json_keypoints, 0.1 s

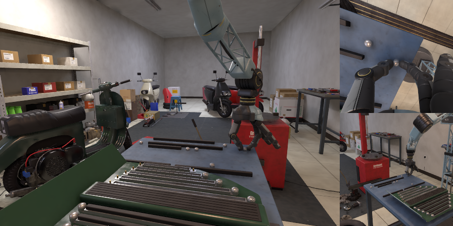R 325 -349 844, 0 0 -100, -99 -13 0, 13, tips 0 -19 176, 30 114 166, 0 17 178, -30 118 162. Camera 524 501 1142, 14 -97 -18, -99 -13 -2
{"arm": {"points": [324.9, -349.2, 963.9, 341.6, -347.4, 844.0, 309.1, -351.5, 843.9], "thumb": [0.0, -19.4, 175.9], "index": [30.3, 114.4, 165.7], "middle": [0.0, 16.7, 178.1], "ring": [-30.3, 118.5, 162.3]}}

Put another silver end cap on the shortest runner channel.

{"arm": {"points": [324.9, -349.3, 963.9, 335.2, -348.3, 843.9, 315.3, -350.8, 843.9], "thumb": [0.0, -15.6, 175.1], "index": [30.3, 117.6, 163.2], "middle": [0.0, 11.2, 176.4], "ring": [-30.3, 114.5, 165.5]}}
